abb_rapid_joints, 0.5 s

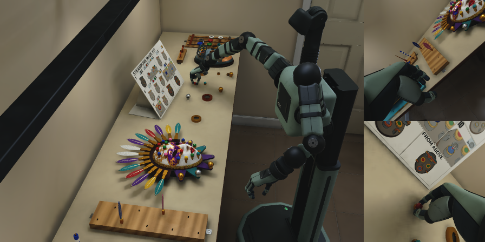R joints 125 69 -11 60 -3 -13 -40, 414 -706 17, 1 0 -100, 85 -52 1, 4, tips 13 27 105, 14 51 106, 6 37 59, -8 34 52. L joints 159 10 -70 123 -57 -18 -49, 353 437 241, 0 1 -100, -98 18 0, 27, tips 13 -20 104, 18 -58 105, 3 -59 105, -10 -59 102. Torso joints 771. Base. Camera 708 1356 1249, -8 -80 -59, -99 11 -1
T_ROB_R: MoveAbsJ [124.6,68.8,-11.3,60.4,-3.2,-13.0,-40.3], vmax, fine, tool0;
T_ROB_R: g_MoveTo 4.4;
T_ROB_R: Set_thumb [12.8,26.7,104.6];
T_ROB_R: Set_index [13.7,50.7,105.7];
T_ROB_R: Set_middle [5.7,36.8,59.1];
T_ROB_R: Set_ring [-8.1,33.7,52.1];
T_ROB_L: MoveAbsJ [158.6,9.6,-69.9,122.8,-56.8,-17.6,-48.6], vmax, fine, tool0;
T_ROB_L: g_MoveTo 26.6;
T_ROB_L: Set_thumb [12.6,-19.6,104.3];
T_ROB_L: Set_index [17.6,-58.4,105.3];
T_ROB_L: Set_middle [3.0,-59.1,104.9];
T_ROB_L: Set_ring [-10.4,-59.0,102.0];
Set_torso [770.8];
Set_base [0.0,0.0,0.0];

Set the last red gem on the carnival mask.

T_ROB_R: MoveAbsJ [145.7,61.0,-25.6,82.1,0.9,-3.5,-40.5], vmax, fine, tool0;
T_ROB_R: g_MoveTo 0.0;
T_ROB_R: Set_thumb [13.7,37.0,101.8];
T_ROB_R: Set_index [15.1,41.8,102.8];
T_ROB_R: Set_middle [5.7,36.8,55.2];
T_ROB_R: Set_ring [-8.2,33.9,49.5];
T_ROB_L: MoveAbsJ [158.5,9.7,-69.9,122.6,-56.8,-17.6,-48.5], vmax, fine, tool0;
T_ROB_L: g_MoveTo 26.3;
T_ROB_L: Set_thumb [12.6,-19.3,104.3];
T_ROB_L: Set_index [17.6,-58.9,105.3];
T_ROB_L: Set_middle [3.0,-59.2,104.8];
T_ROB_L: Set_ring [-10.3,-59.1,102.6];
Set_base [-0.1,-0.1,0.0];
